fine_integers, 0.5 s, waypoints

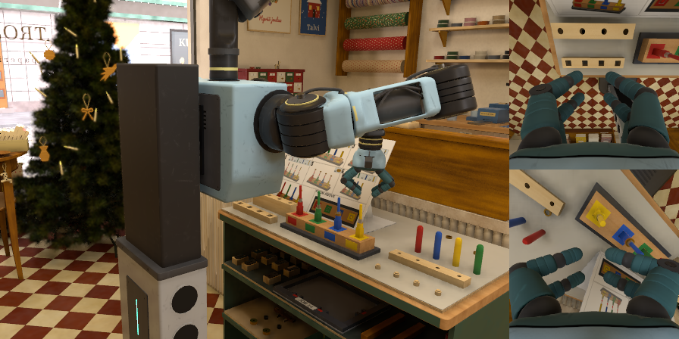R 445 -90 146, 0 1 -100, -61 79 1, 25, tips 19 -21 109, 19 20 109, -19 20 109, -19 -20 109. L 371 282 195, 0 -1 -100, 0 -100 1, 30, tips 18 23 131, 19 -23 131, -19 -23 131, -19 23 131. Base. Camera -482 -802 481, 60 77 -23, 79 -61 1
44492,-8985,14581,-10109,29716,130,2508,1860,-2088,10925,1857,2039,10886,-1857,2032,10884,-1857,-2042,10872,37097,28161,19467,31333,51,0,3015,1807,2300,13058,1857,-2335,13111,-1857,-2261,13126,-1857,2280,13117,0,0,0

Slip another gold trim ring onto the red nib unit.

49372,-20379,11806,-511,31414,-21,2526,1860,-2126,10929,1857,2066,10917,-1857,1999,10869,-1857,-1995,10859,37064,28090,19473,31341,49,-2,3003,1807,2377,13054,1857,-2325,13116,-1857,-2236,13118,-1857,2309,13124,-6,-9,-3
